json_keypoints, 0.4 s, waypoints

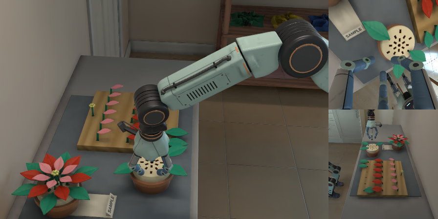R 597 29 141, 2 -23 -97, -84 -53 11, 40, tips 0 -30 147, 24 15 147, -23 13 146. Base. Camera 514 913 976, 5 -81 -59, -100 -7 2
{"arm": {"points": [595.1, 56.3, 257.9, 622.3, 44.7, 137.7, 571.6, 12.8, 144.5], "thumb": [0.0, -30.0, 146.5], "index": [24.5, 14.6, 146.6], "middle": [-22.7, 12.8, 146.3]}, "base": [0.0, 0.0, 0.000]}

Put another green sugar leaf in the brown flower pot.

{"arm": {"points": [591.6, 47.9, 256.6, 622.1, 39.2, 136.2, 567.6, 1.9, 143.4], "thumb": [0.0, -33.0, 146.5], "index": [28.5, 16.6, 146.6], "middle": [-28.7, 16.8, 146.3]}, "base": [0.2, 0.0, 0.000]}
